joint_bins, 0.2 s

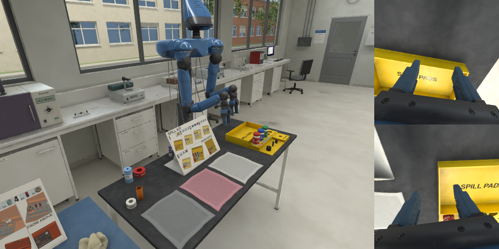R joints -24 -3 122 -3 -110 15, 405 -81 168, 16 3 -99, -14 99 0, 63. L joints -12 -18 134 -2 -109 11, 331 167 163, 13 0 -99, 1 100 0, 63. Torso joints 817. Base. Camera 1219 -1458 832, -62 68 -39, 75 66 -3

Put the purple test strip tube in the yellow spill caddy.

123 106 151 127 131 131 171 128 128 128 128 128 128 171 128 128 128 128
